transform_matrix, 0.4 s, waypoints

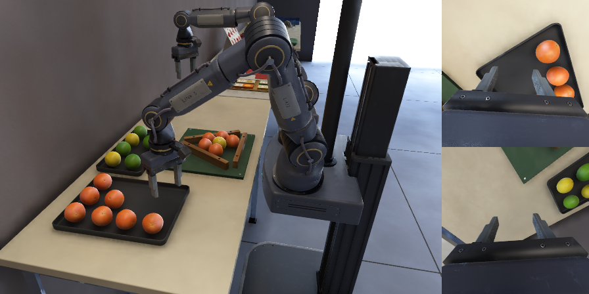R 561 -281 230, 0 0 -100, 50 86 0, 68. L 425 338 88, -1 -1 -100, 56 83 -1, 68. Base. Camera 116 1043 628, 19 -86 -48, -98 -22 1
right matrix: -0.864 0.503 0.002 0.561 0.503 0.864 -0.003 -0.281 -0.003 -0.002 -1.000 0.230; gripper: 0.068
left matrix: -0.830 0.558 -0.009 0.425 0.558 0.830 -0.008 0.338 0.003 -0.011 -1.000 0.088; gripper: 0.068
base: 0.000 0.000 0.000

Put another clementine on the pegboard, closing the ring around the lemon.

right matrix: -0.864 0.503 0.001 0.561 0.503 0.864 -0.003 -0.281 -0.003 -0.002 -1.000 0.231
left matrix: -0.864 0.503 -0.004 0.439 0.503 0.864 0.002 0.418 0.004 -0.001 -1.000 0.065
